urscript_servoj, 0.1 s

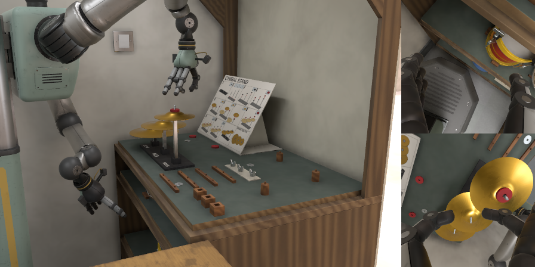R joints 132 34 -124 113 -70 29 -42, 485 -192 1070, -1 0 -100, -90 -43 1, 38, tips 0 -29 129, 23 101 131, 0 27 131, -23 101 131. L joints 16 -4 -95 82 -69 -107 -84, 208 -81 650, 53 15 -83, 37 -93 6, 126, tips 0 76 145, 23 -74 147, 0 -74 147, -23 -74 147. Torso joints 741. Base. Camera -213 -1358 1254, 53 82 -24, 84 -54 -1
servoj([2.3042, 0.5993, -2.1593, 1.9773, -1.2213, 0.4975, -0.7357]) # right
rq_move(179) # right
set_thumb([0.000, -0.029, 0.129]) # right
set_index([0.023, 0.101, 0.131]) # right
set_middle([0.000, 0.027, 0.131]) # right
set_ring([-0.023, 0.101, 0.131]) # right
servoj([0.2768, -0.0622, -1.6571, 1.4334, -1.1992, -1.8643, -1.4731]) # left
rq_move(0) # left
set_thumb([0.000, 0.076, 0.145]) # left
set_index([0.023, -0.074, 0.147]) # left
set_middle([0.000, -0.074, 0.147]) # left
set_ring([-0.023, -0.074, 0.147]) # left
set_torso([0.741])
set_base([0.000, 0.000, 0.0000])

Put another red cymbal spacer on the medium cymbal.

servoj([2.2603, 0.4733, -2.1813, 1.7812, -1.1917, 0.5359, -0.8590]) # right
rq_move(175) # right
set_thumb([0.000, -0.030, 0.129]) # right
set_index([0.023, 0.103, 0.129]) # right
set_ring([-0.023, 0.103, 0.129]) # right
servoj([0.2741, -0.0625, -1.6553, 1.4351, -1.1988, -1.8681, -1.4753]) # left
